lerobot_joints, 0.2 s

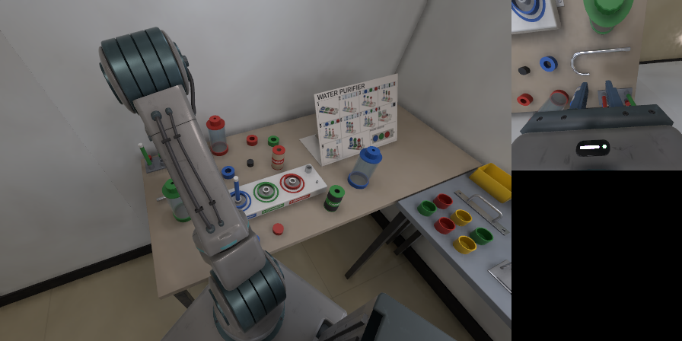R joints 16 33 -8 94 5 53 4, 557 -203 1042, -1 0 -100, 50 86 -1, 33. Torso joints 601. Base. Head -52 49. Camera -29 88 1610, 40 -52 -75, -79 -61 0
{"j1.pos": 16.3, "j2.pos": 33.4, "j3.pos": -8.1, "j4.pos": 94.5, "j5.pos": 5.2, "j6.pos": 53.2, "j7.pos": 4.0, "grip.pos": 30, "t1.pos": 601.1, "forward.pos": 0.0, "left.pos": 0.0, "turn_left.pos": 0.0, "pan.pos": -52.1, "tilt.pos": 49.0}

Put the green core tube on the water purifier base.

{"j1.pos": 14.1, "j2.pos": 40.5, "j3.pos": -7.6, "j4.pos": 82.2, "j5.pos": 5.6, "j6.pos": 58.0, "j7.pos": 7.3, "grip.pos": 30, "t1.pos": 601.1, "forward.pos": 0.0, "left.pos": 0.0, "turn_left.pos": 0.0, "pan.pos": -52.0, "tilt.pos": 49.0}
